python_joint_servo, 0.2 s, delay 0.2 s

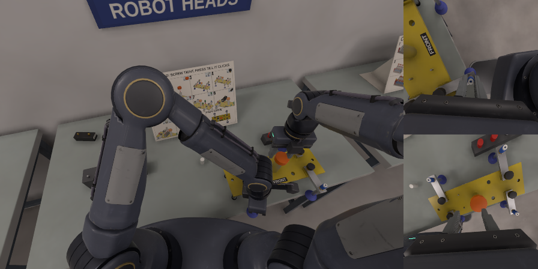R joints -47 11 -51 118 -14 55 5, 359 -250 1066, 0 0 -100, 1 -100 0, 50. L joints -38 55 30 109 -46 36 -3, 226 -184 964, -6 -24 -97, -98 22 0, 15. Torso joints 591. Base. Head 1 54. Camera 45 1 1596, 59 2 -81, 3 -100 0
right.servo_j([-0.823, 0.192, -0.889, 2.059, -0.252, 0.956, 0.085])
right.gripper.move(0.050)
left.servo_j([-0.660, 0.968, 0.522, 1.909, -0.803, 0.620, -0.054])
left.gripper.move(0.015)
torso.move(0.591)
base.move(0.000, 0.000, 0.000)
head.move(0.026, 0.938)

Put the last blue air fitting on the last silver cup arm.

right.servo_j([-0.822, 0.194, -0.888, 2.056, -0.251, 0.958, 0.083])
left.servo_j([-0.667, 0.987, 0.499, 1.914, -0.821, 0.593, -0.043])
left.gripper.move(0.000)
